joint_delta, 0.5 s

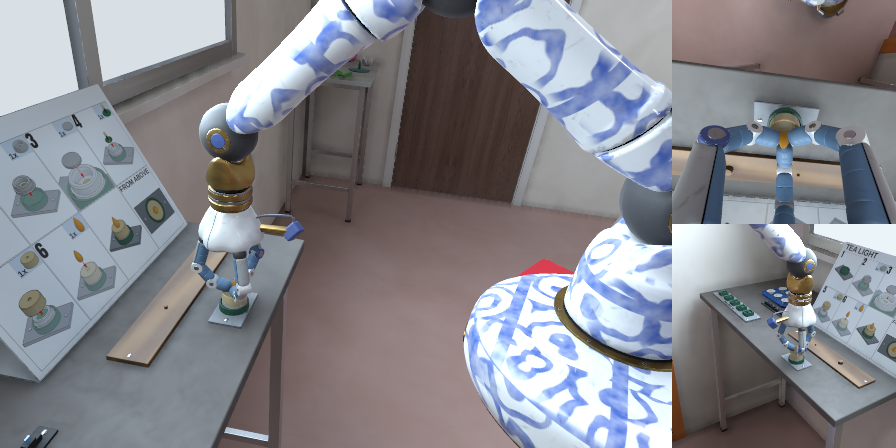R joints -11 48 5 89 -5 43 -69, 568 129 36, 1 0 -100, 5 100 0, 8, tips 0 -14 132, 12 7 133, -7 5 133. Torso joints 518. Camera 172 584 487, 40 -78 -48, -87 -49 8

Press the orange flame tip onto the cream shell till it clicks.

R510403510540504558497533t500483500i514508499m481510499
